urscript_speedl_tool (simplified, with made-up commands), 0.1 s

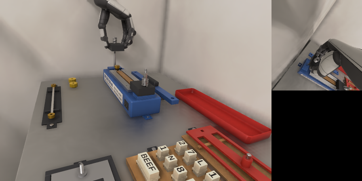R -83 95 762, 0 100 0, 90 0 43, 49, tips 22 30 176, 29 101 178, 5 100 178, -18 99 173, -39 97 155. Base. Camera 266, 2 38 93, 100 -5 0

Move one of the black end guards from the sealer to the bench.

speedl(in_tool([0.002, 0.002, -0.005, 0.00, 0.00, 0.00]), a=5)
rq_move(191)
set_thumb([0.000, 0.000, 0.000])
set_index([0.000, 0.000, 0.000])
set_middle([0.000, 0.000, 0.000])
set_ring([0.000, 0.000, 0.000])
set_little([0.000, 0.000, 0.000])
set_base([0.000, 0.000, 0.00])
